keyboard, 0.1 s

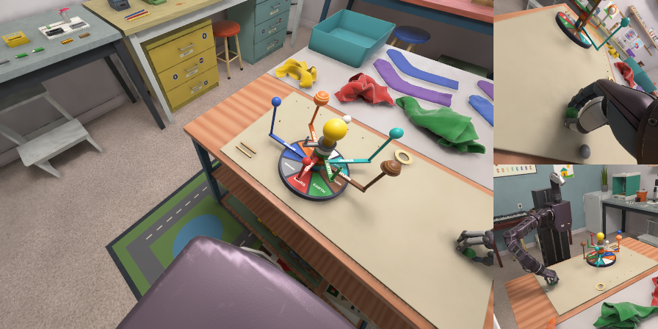R 532 486 59, -1 100 0, -53 -1 85, 19, tips 13 23 105, 20 53 106, 6 54 106, -8 34 56, -18 33 50. Base. Camera 510, 0 85 53, 100 0 0

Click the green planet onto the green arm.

> f1 x16 thumb 0 9 -3 index -1 -4 -1 middle -1 -4 -1 ring 0 0 -2 little 0 0 -2
